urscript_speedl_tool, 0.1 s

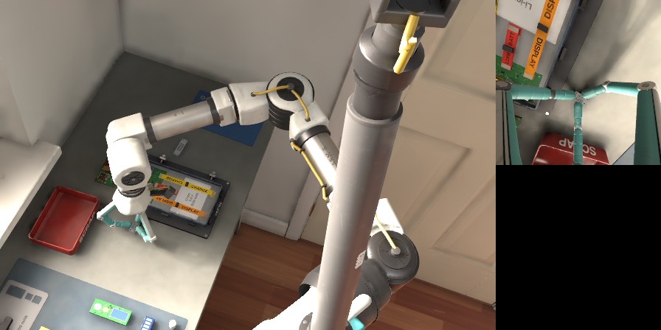R -127 1272 635, 0 100 0, -38 0 -93, 14, tips 0 -12 166, 12 6 167, -12 6 167. Camera 2037, 10 83 55, 99 -11 0

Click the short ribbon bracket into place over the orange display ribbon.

speedl(in_tool([-0.001, -0.001, -0.034, 0.00, 0.00, 0.00]), a=5)
rq_move(241)
set_thumb([0.000, 0.000, 0.000])
set_index([0.000, 0.000, 0.000])
set_middle([0.000, 0.000, 0.000])
